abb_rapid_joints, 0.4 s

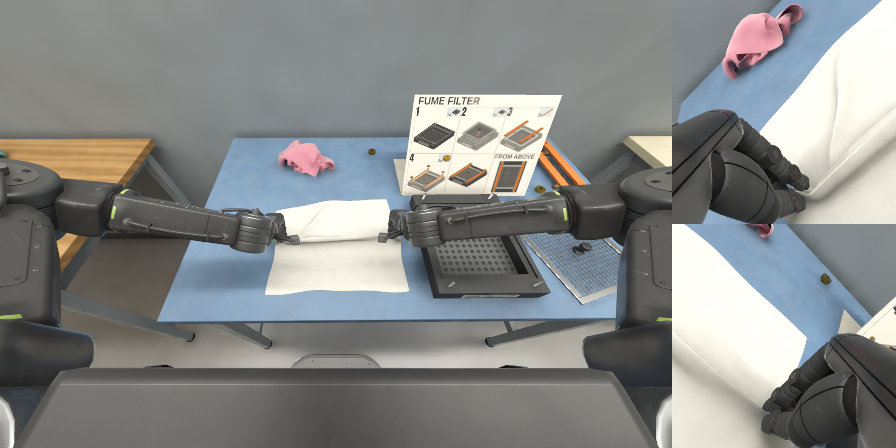R joints 89 48 -122 122 28 -61 98, 468 -160 41, 1 0 -100, 100 4 1, 0, tips 13 32 105, 18 41 105, 4 41 106, -11 38 102, -24 39 92. L joints 90 45 -124 124 28 -66 105, 456 153 41, 0 0 -100, -100 -4 0, 0, tips 12 -31 105, 22 -39 104, 3 -43 106, -11 -38 103, -24 -40 91. Torso joints 770. Base. Head 0 55. Camera 126 0 579, 57 0 -82, 0 -100 0
T_ROB_R: MoveAbsJ [89.0,47.7,-122.5,122.1,27.5,-61.2,97.8], vmax, fine, tool0;
T_ROB_R: g_MoveTo 0.0;
T_ROB_R: Set_thumb [13.0,31.6,105.1];
T_ROB_R: Set_index [18.3,40.9,105.1];
T_ROB_R: Set_middle [4.1,41.4,105.5];
T_ROB_R: Set_ring [-10.5,38.1,101.7];
T_ROB_R: Set_little [-23.5,39.4,92.0];
T_ROB_L: MoveAbsJ [89.9,45.4,-124.3,124.2,27.6,-65.8,105.0], vmax, fine, tool0;
T_ROB_L: g_MoveTo 0.0;
T_ROB_L: Set_thumb [11.6,-30.7,104.9];
T_ROB_L: Set_index [21.6,-38.8,104.4];
T_ROB_L: Set_middle [3.4,-42.9,105.7];
T_ROB_L: Set_ring [-10.5,-38.4,102.6];
T_ROB_L: Set_little [-23.7,-40.3,91.3];
Set_torso [770.3];
Set_base [0.0,0.0,0.0];
Set_head [0.1,55.0];

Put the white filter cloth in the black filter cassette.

T_ROB_R: MoveAbsJ [90.2,48.4,-122.0,123.1,29.1,-61.7,96.7], vmax, fine, tool0;
T_ROB_R: Set_thumb [15.3,53.6,96.2];
T_ROB_R: Set_index [16.1,28.6,100.2];
T_ROB_R: Set_middle [3.7,36.4,102.8];
T_ROB_R: Set_ring [-10.5,38.4,102.1];
T_ROB_R: Set_little [-23.5,40.1,91.9];
T_ROB_L: MoveAbsJ [91.1,45.6,-123.7,125.1,29.2,-66.9,104.0], vmax, fine, tool0;
T_ROB_L: g_MoveTo 0.4;
T_ROB_L: Set_thumb [14.8,-53.1,95.9];
T_ROB_L: Set_index [16.3,-29.9,100.6];
T_ROB_L: Set_middle [4.0,-36.5,102.3];
T_ROB_L: Set_ring [-10.4,-39.1,102.5];
T_ROB_L: Set_little [-23.6,-40.2,91.3];
Set_base [-0.1,0.0,0.0];
